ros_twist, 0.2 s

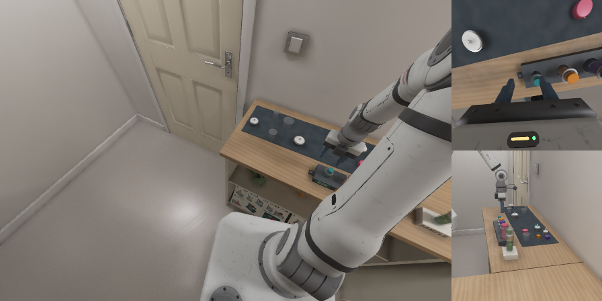R 446 -149 968, 0 0 -100, -39 -92 0, 53. Base. Camera -7 166 1569, 55 12 -83, 22 -98 0

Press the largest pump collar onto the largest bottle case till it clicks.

twist: {linear: {x: 0.182, y: 0.115, z: 0.014}, angular: {x: 0.04, y: 0.01, z: 0.27}}
gripper: {position: 0.066}
cmd_vel: {linear: {x: 0.000, y: 0.000}, angular: {z: 0.00}}
